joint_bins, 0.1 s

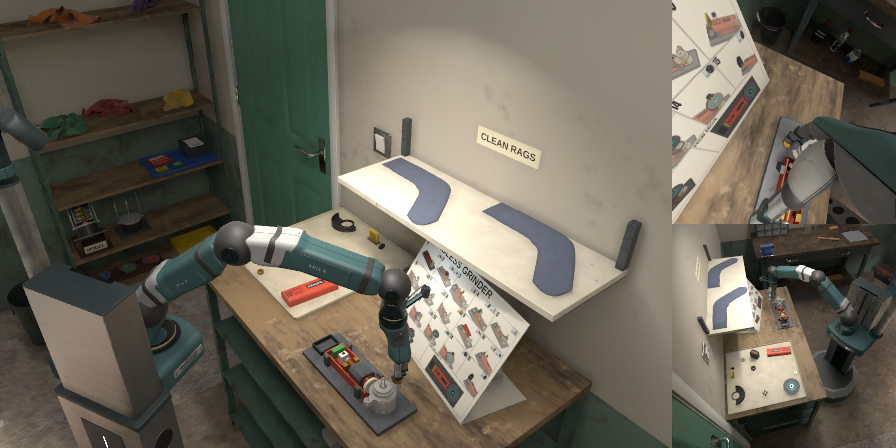R joints 75 45 63 71 69, 258 -587 125, 49 34 -80, -65 -47 -60, 96, tips 15 -12 123, 22 106 124, 4 106 125. Torso joints 577. Base. Camera -700 -923 1139, 75 38 -54, 44 -90 -2

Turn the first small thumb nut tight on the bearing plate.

127 130 125 130 170 255 128 128 128 128 128 128 128 128 128 128 128 128 128
